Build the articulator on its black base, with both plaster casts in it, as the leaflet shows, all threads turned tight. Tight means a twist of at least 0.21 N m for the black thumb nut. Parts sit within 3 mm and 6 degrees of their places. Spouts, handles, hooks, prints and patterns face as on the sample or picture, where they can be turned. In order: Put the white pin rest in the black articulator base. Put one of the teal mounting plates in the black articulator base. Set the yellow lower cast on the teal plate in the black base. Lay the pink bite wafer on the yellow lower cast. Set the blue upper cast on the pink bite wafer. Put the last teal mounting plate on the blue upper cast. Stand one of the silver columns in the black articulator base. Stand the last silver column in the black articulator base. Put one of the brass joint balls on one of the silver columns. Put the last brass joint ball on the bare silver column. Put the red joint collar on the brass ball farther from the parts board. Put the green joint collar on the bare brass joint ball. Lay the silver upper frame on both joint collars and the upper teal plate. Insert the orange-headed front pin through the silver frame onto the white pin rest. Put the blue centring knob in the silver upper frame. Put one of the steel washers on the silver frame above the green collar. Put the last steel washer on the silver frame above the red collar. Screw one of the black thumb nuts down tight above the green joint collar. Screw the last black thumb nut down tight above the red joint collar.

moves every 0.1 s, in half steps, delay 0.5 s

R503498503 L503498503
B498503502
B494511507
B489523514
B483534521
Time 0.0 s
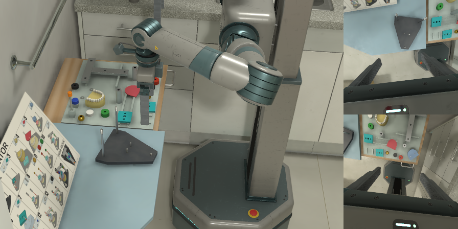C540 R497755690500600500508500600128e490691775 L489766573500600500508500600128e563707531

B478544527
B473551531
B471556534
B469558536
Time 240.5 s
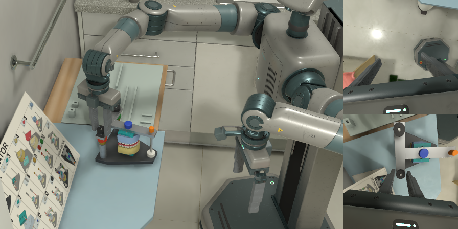C540 R452795578500600500592500460036e491733654 L556766492500600500482500598128e638707471

R503498503500366500500
R503498503500368500500
R502498504500368500500
R502498504500366500500
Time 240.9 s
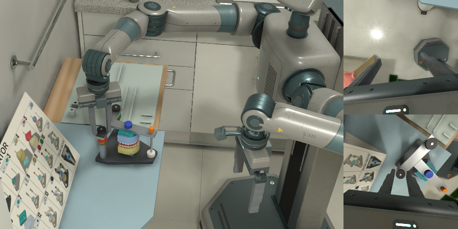C540 R453795578500600500593500537036e490735654 L556766492500600500482500598128e638707471

R502498501500366500500
R502498501500366500500
R502498501500366500500
R503498503500366500500
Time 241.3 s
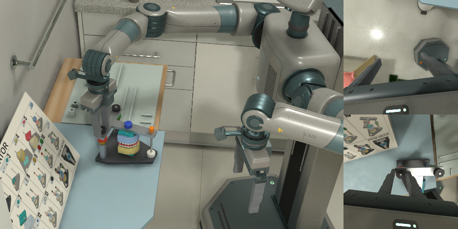C540 R453795577500600500540500592036e490736654 L556766492500600500482500598128e638707471

R503498503500374500500
R503498503500410500500
hold
hold
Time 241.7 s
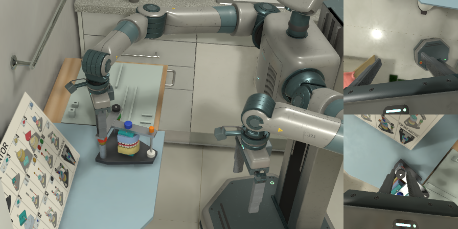C540 R452795577500600500463500593036e490737654 L556766492500600500482500598128e638707471

hold
hold
R502498504499500502464
hold
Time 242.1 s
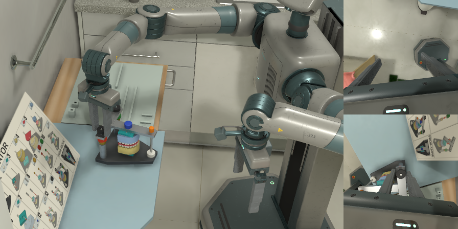C540 R453795577500600500414500550036e490737653 L556766492500600500482500598128e638707471

hold
hold
R503498503500508500500
R503498503500546500500
R503498503500590500500
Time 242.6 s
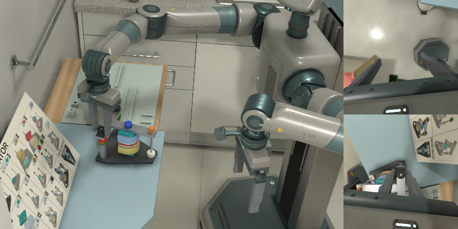C540 R453795577500600500412500548034e490737654 L556766492500600500482500598128e638707471

R503498503500624500500
R503498503500638500500
R503498503500642500500
R502498504500642500500
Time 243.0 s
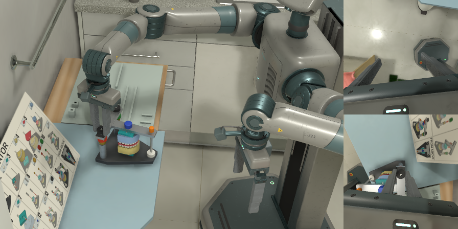C540 R453795577500600500413500548028e490737654 L556766492500600500482500598128e638707471

R502498504500642500500
R500498503500642500500
R502498504500642500500
R502498504500642500500e504490495
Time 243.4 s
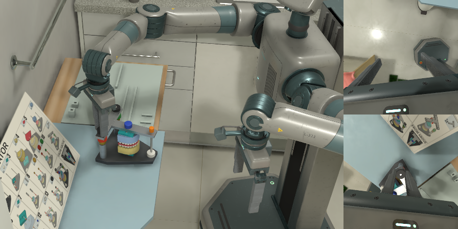C540 R453795577500600500456500590028e490737654 L556766492500600500482500598128e638707471

R502498504500642500500
R502498504500642500500
R502498504500642500500
R502498504500640500500
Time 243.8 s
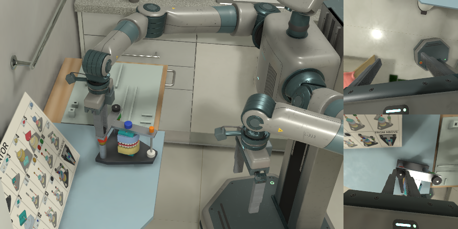C540 R453795577500600500537500593027e490736654 L556766492500600500482500598128e638707471

R502498504500640500500
R502498504500642500500
R502498504500642500500
R503498505500642500500
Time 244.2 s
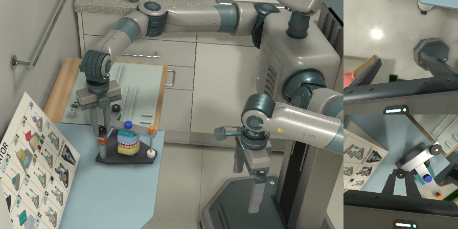C540 R453795577500600500594500535027e490734654 L556767492500600500482500598128e638707471

R503498505500642500500
R503498505502642501500
R505498504502642501500
R505498504500642500500
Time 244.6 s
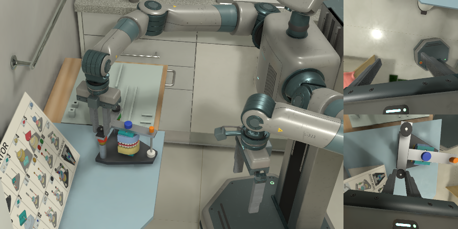C540 R452795577500600500589500455027e491733654 L556766492500600500482500598128e638707471

R505498504500642500500
R503498503501642498500
R503498503501642498500
R503498503501636498500
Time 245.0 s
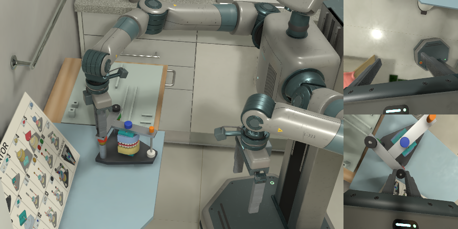C540 R452795577500600499527499404027e491732654 L555767492500600500482500598128e638707471

R503498503501604498500
R503498503500568500510
R503498503500534500509
hold
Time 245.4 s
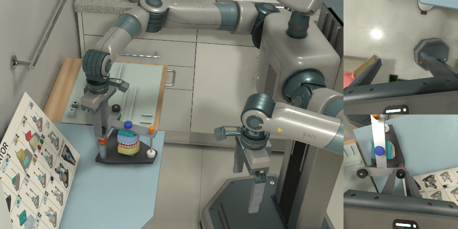C540 R452795577500600499446499416027e491730654 L555766492500600500482500598128e638707471

hold
R503496503501492498500
R503498503500456500500
R503498503500414500500
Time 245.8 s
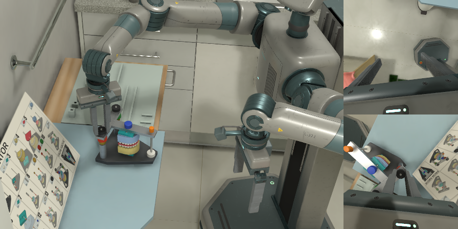C540 R453795577500600500406499466037e492728654 L556766492500600500482500598128e638707471

R502498504500382500500
R500498503500370500500
R500498503500366500500
R502498501500366500500
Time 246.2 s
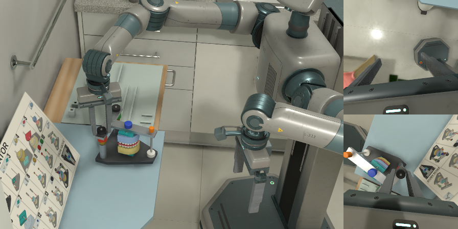C540 R453795578500600500404500471036e492728654 L556766492500600500482500598128e638707471

R503498503500366500500
R503498503500368500500
R503498503500366500500
R500498503499366502500
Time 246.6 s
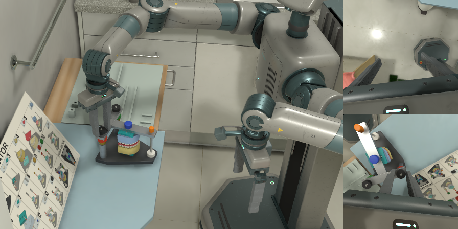C540 R453795578500600500436500424036e491730654 L556766492500600500482500598128e638707471

R502498501500366500500
R502498501500368500500
R503498503500368500500
R502498504500366500500
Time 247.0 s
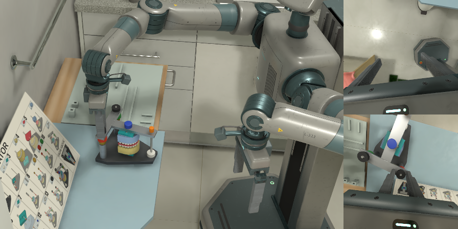C540 R453795577500600500509500400036e491732654 L556766492500600500482500598128e638707471

R502498504500366500500
R503498503500366500500
R503498503500366500500
R503498503500366500500
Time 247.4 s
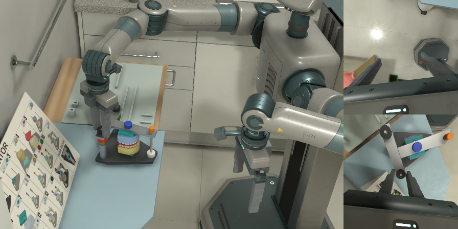C540 R453795577500600500577500436036e491733654 L556766492500600500482500598128e638707471

R502498501500366500500
R502498501500368500500
R500498503500368500500
R502498504500366500500
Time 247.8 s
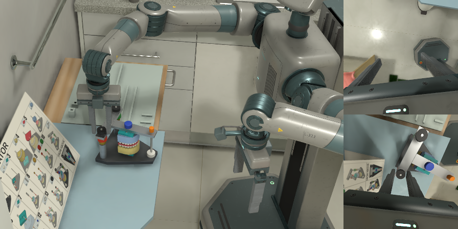C540 R453795578500600500600500509036e490734654 L556766492500600500482500598128e638707471

R502498504500366500500
R503498503500374500500
R503498503500410500500
hold
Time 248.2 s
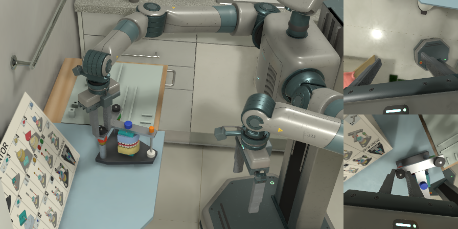C540 R453795577500600500564500577036e490736654 L556766492500600500482500598128e638707471

R502498501500484500500
hold
hold
hold
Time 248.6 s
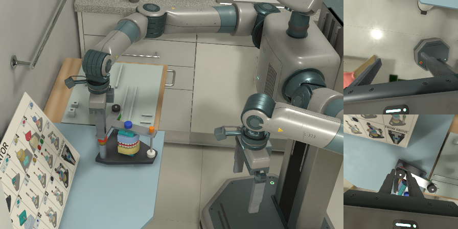C540 R453795578500600500492500600036e490737654 L556766492500600500482500598128e638707471

R503498503500500500464
hold
hold
hold
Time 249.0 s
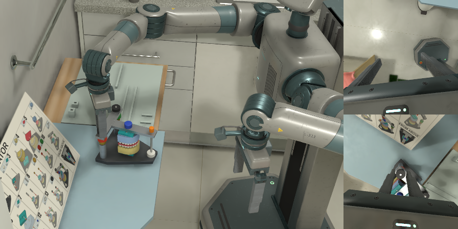C540 R453795577500600500471500596036e490737654 L556766492500600500482500598128e638707471

R503498503500524500500
R503498503500566500500
R503498503500606500500
R502498504500626500500
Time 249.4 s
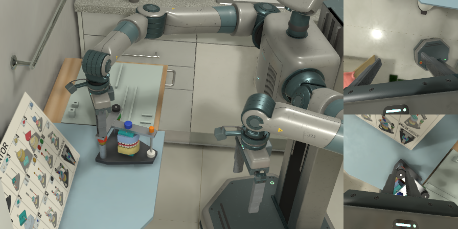C540 R453795577500600500471500596027e490737654 L556766492500600500482500598128e638707471

R502498504500632500500
R502498504500634500500
R503498503500636500500
R503498503500636500500
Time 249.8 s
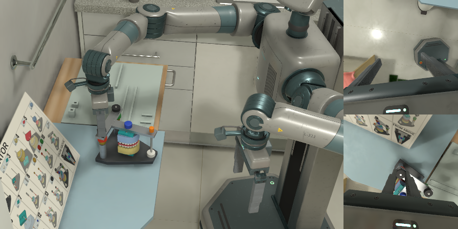C540 R453795577500600500492500600027e490737654 L556766492500600500482500598128e638707471

R503498503500634500500e504490495
R503498503500634500500
R503498503500634500500
R503498503500636500500
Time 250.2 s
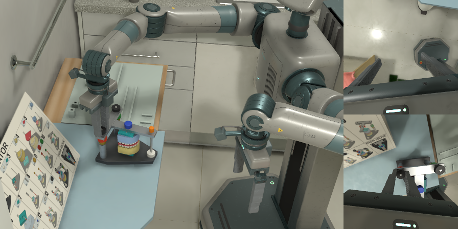C540 R453795577500600500564500577027e490736654 L556766492500600500482500598128e638707471

R502498504500636500500
R502498504500636500500
R502498504500634500500
R503498503500634500500
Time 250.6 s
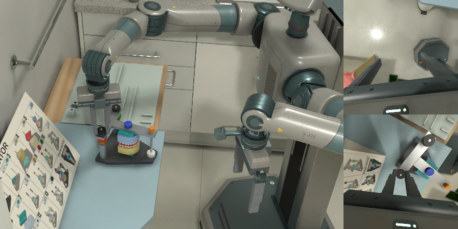C540 R453795577500600500600500509027e490734654 L556766492500600500482500598128e638707471

R503498503500634500500
R503498503500636500500
R503498503500636500500
R503498503500636500500
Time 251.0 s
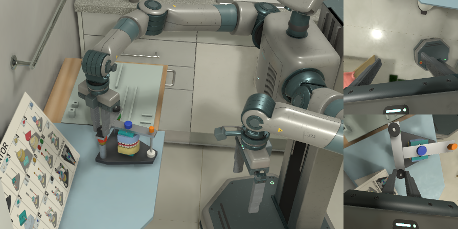C540 R453795577500600500576500435027e491733654 L556766492500600500482500598128e638707471

R503498503500616500500
R503498503500584500500
R503498503500550500500
hold
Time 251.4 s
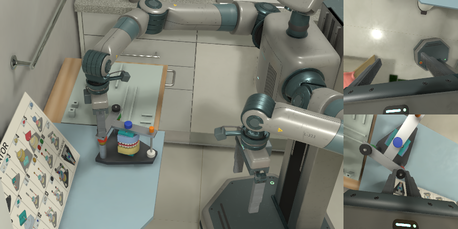C540 R453795577500600500507500400027e491732654 L555766492500600500482500598128e638707471

hold
hold
hold
R503498503500502500511
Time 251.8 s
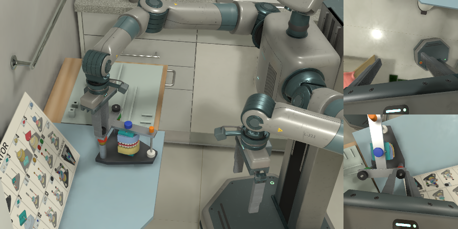C540 R453795577500600500448500415027e491730654 L555766492500600500482500598128e638707471

hold
hold
R500496503500502500500
hold
hold
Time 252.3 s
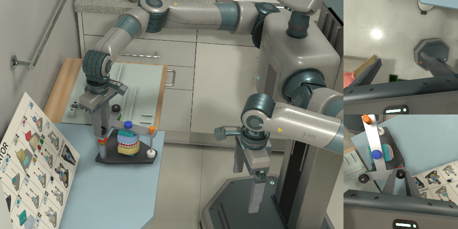C540 R453795577500600500443500418027e491730654 L556766492500600500482500598128e638707471

hold
R503470503
R506438502
R518404497
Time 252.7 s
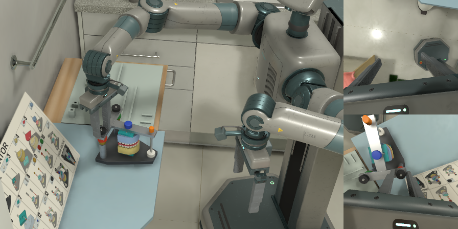C540 R453795577500600500442500418038e491730654 L556766492500600500482500598128e638707471

R538392490
R560400483
R571420479
R565444482
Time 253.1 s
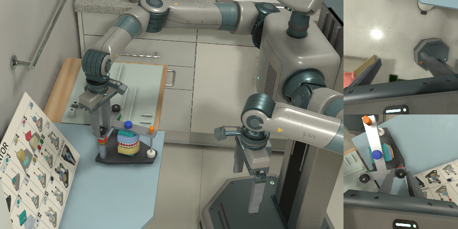C540 R453793577500600500442500419038e491730654 L555766492500600500482500598128e638707471

R550462488
R529478493
hold
hold
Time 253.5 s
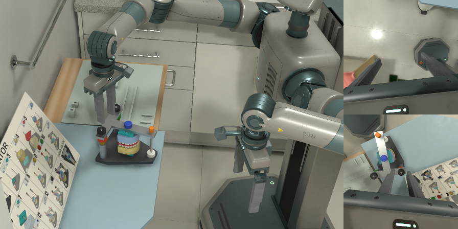C540 R459776575500600500442500419038e494720652 L556766492500600500482500598128e638707471

hold
hold
hold
hold
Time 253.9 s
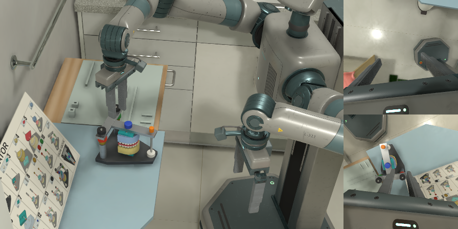C540 R467770573500600500442500419038e496715652 L556766492500600500482500598128e637707471

hold
hold
hold
hold
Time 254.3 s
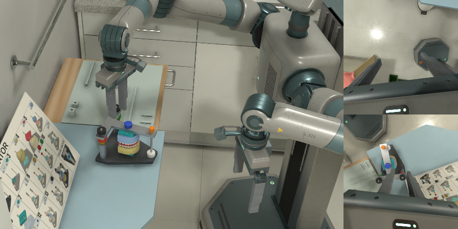C540 R467770573500600500442500419038e496715652 L556766492500600500482500598128e637707471

hold
hold
hold
hold
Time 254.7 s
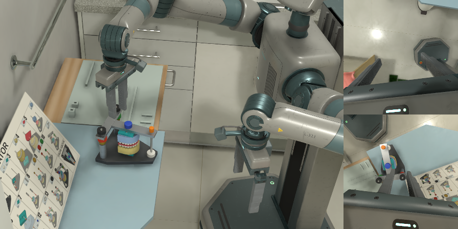C540 R467770573500600500442500419038e496715652 L556766492500600500482500598128e637707471

done
